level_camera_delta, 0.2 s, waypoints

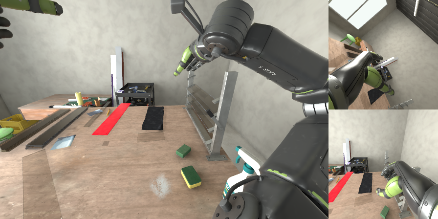R 55 46 453, -44 69 58, 42 -41 81, 42, tips 15 18 125, 21 74 125, 4 75 125, -12 75 122, -27 77 109. L -206 -56 220, 27 -9 96, 96 2 -27, 96, tips 15 12 123, 21 -106 124, 4 -106 125, -13 -107 122, -28 -104 102. Camera 575, 0 41 91, 100 0 0

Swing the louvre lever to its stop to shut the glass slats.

R528537530491504472496t500501500i500499500m500499500r500499500l500499500 L500500500
